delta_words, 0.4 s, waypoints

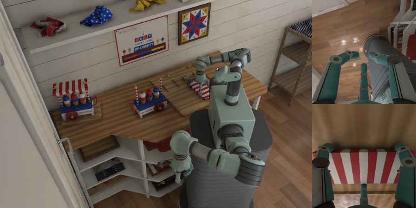R 261 1371 1618, 1 100 0, 1 0 100, 142, tips 0 -85 145, 74 43 145, -74 43 145. L 60 1116 718, 0 100 0, -70 0 72, 30, tips 0 23 147, 20 -11 146, -20 -12 147. Base. Camera 1395, -3 68 73, 100 4 0

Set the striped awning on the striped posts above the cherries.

R right 0 close 10t500503501i484491505m517491506 L right 0 tipaway 0 open 1t500500500i500500500m501500500 B500500500
